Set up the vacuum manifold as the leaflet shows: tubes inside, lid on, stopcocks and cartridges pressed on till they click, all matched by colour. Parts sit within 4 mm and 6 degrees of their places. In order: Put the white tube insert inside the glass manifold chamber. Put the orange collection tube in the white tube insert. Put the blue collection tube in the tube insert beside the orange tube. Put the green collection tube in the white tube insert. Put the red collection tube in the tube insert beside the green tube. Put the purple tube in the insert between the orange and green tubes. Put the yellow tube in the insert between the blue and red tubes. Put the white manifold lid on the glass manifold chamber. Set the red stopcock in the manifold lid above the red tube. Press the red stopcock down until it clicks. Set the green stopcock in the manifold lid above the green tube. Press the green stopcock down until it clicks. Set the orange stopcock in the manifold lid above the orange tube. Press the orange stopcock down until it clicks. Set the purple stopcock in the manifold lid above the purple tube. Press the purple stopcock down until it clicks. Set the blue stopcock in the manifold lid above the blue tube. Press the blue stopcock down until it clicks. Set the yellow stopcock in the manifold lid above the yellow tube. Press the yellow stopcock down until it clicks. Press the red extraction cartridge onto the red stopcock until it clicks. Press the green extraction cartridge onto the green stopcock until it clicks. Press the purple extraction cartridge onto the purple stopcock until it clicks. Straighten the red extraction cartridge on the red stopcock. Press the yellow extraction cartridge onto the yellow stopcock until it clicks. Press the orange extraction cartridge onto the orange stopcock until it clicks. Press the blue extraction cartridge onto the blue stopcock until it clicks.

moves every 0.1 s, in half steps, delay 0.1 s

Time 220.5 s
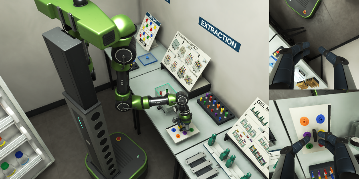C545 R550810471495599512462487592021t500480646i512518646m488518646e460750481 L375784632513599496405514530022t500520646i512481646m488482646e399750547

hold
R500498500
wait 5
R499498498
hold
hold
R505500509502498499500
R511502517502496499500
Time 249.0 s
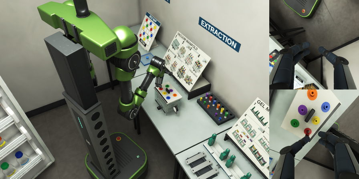C545 R521782544497600492460491409023t500479646i512519646m488519647e465764475 L375798632513599496405514530022t500520646i512481646m488482646e399763547

R500524500
R500524500
R500530500
R500534500
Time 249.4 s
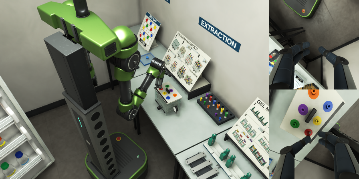C545 R522784545498600494460493409019t500484644i512519646m488519647e464764474 L375798632513599496405514530022t500520646i512481646m488482646e399763547

R499538498t500494503
R498538494t500492504
R497536493t500489505
Rt500487506
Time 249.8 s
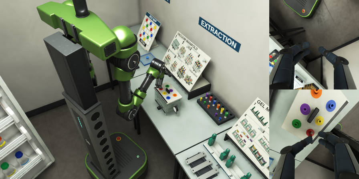C545 R522785546499600495460495409015t500488641i512519646m488519647e464764474 L374798632513599496405514530022t500520646i512481646m488482646e399763547

Rt500485507
Rt500484507
R496530491t500482508
R495514487t500481508
R496494484494498507500t500479508
R507478485493492505500t500480507
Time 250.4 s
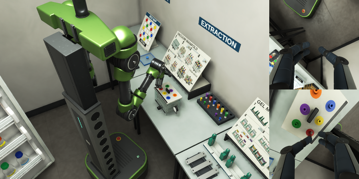C545 R522785545498600495460494409019t500483645i512519646m488519647e464764474 L374798632513599496405514530022t500520646i512481646m488482646e399764547

R524468489494486502500
R550476492495474498500t500493501
R569494489497464497500t500509497
R580514487497458497500t500513496
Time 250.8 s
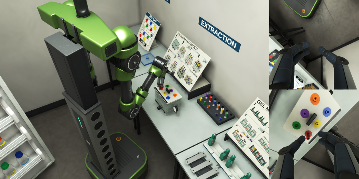C545 R527781543498600491470491405036t500466650i512519646m488519647e469765480 L375798632513599496405514530022t500520646i512481646m488482646e399764547

R584522485499456496500t500511496
R586526485498454494500t500506498
R584526485498454494500
R585528487498456494500
